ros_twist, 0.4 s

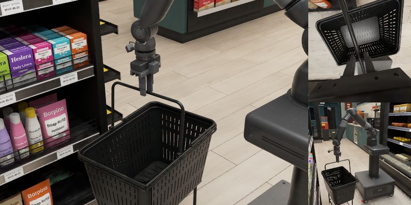R 581 183 710, 0 -1 -100, 22 -98 1, 27. Camera -465 1041 1386, 67 -57 -47, -66 -76 -2

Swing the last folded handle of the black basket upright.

twist: {linear: {x: 0.011, y: -0.051, z: 0.061}, angular: {x: 0.00, y: 0.00, z: 0.00}}
gripper: {position: 0.027}
